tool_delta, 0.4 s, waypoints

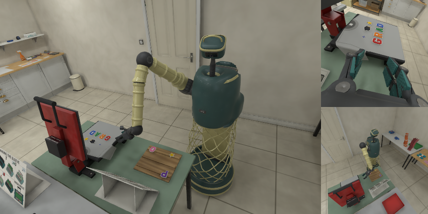R -412 928 1026, -69 61 39, 50 1 87, 62. Base. Camera 1149, -6 55 83, 99 11 0

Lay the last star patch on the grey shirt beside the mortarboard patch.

R391556409493499504500 B500500500
